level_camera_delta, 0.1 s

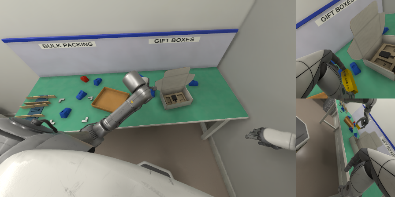R 516 586 174, 10 96 25, -86 -4 51, 25, tips 14 22 134, 16 80 135, 7 47 80, -11 43 71. L -10 563 456, 10 100 -1, -14 1 -99, 40, tips 12 -11 134, 17 -86 135, 7 -48 68, -11 -47 60. Base. Head 20 54. Camera 700, 0 81 59, 100 0 0

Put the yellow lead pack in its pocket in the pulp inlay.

Rt500501500i500500500m500500500r500500500 L554499483497485497485t498488499i501510499m500501501r500501500 B500500500 E499500
